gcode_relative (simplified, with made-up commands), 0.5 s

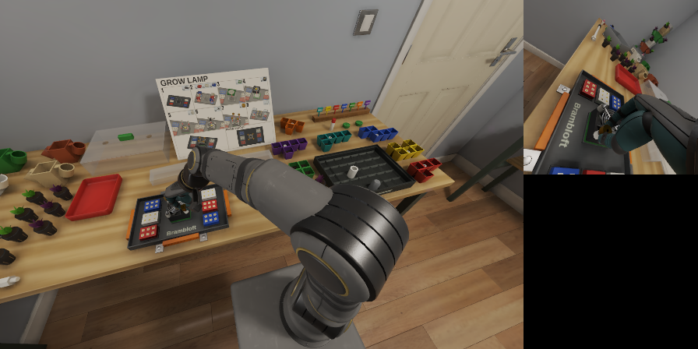R 371 275 71, 0 0 -100, 43 90 0, 3, tips 12 28 104, 13 50 105, 5 37 53. Base. Camera 15 139 549, 65 -18 -74, -26 -96 0

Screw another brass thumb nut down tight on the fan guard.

G91 G1 X0.0 Y0.0 Z0.1 A0.0 B0.0 C-6.7 S0.0
M100 (thumb) 1.8 0.2 -0.2
